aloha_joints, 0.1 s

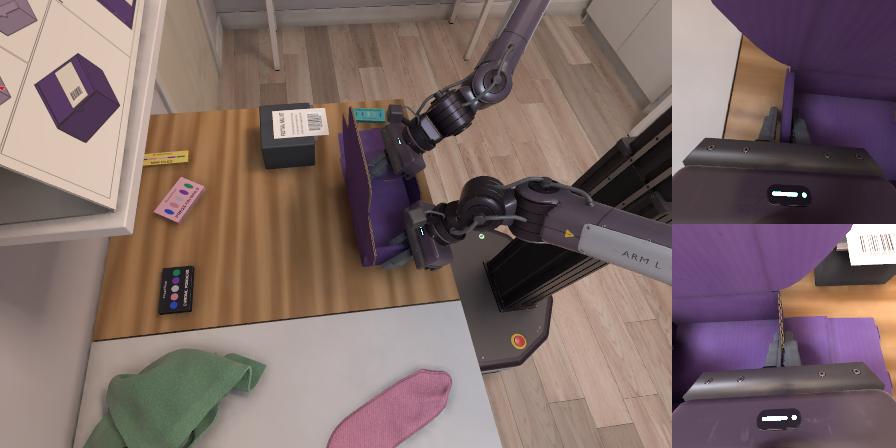R joints -2 28 -58 82 27 -30 40, 420 -127 26, 67 5 -74, 7 -100 -1, 2. L joints 2 18 -61 79 30 -44 41, 413 66 26, 57 2 -82, 4 -100 0, 18. Torso joints 931. Base. Camera 569 315 668, -9 -46 -88, -99 13 4
[0.034, 0.313, -1.070, 1.374, 0.531, -0.766, 0.712, 0.16, -0.034, 0.480, -1.009, 1.425, 0.470, -0.523, 0.704, 0.02, 0.931, 0.000, 0.000, 0.000]

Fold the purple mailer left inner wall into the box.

[0.035, 0.308, -1.070, 1.363, 0.529, -0.761, 0.714, 0.00, -0.034, 0.479, -1.007, 1.422, 0.461, -0.524, 0.708, 0.00, 0.931, 0.000, 0.000, 0.000]
